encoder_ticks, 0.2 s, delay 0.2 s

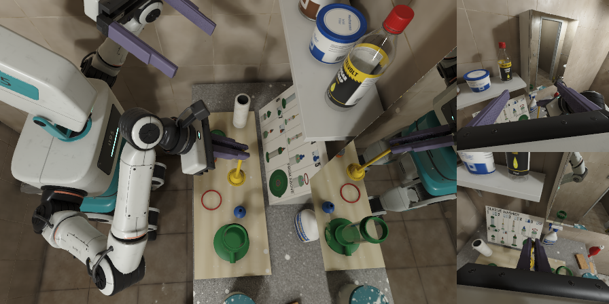R joints 121 23 -63 85 -101 101 49, 535 -82 455, 72 16 -68, 21 -98 0, 9. L joints 137 16 -47 76 75 -98 -129, 421 28 669, 85 -43 -32, -38 -90 19, 128. Torso joints 368. Base. Camera 497 -325 1048, 1 38 -93, 100 6 3
3425,2315,1331,3019,893,3201,2606,9,3605,2231,1516,2915,2901,928,585,128,368,0,0,2048

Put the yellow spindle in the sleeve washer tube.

3494,2420,1280,2988,924,3222,2556,0,3605,2231,1516,2913,2901,927,584,128,367,0,0,2048
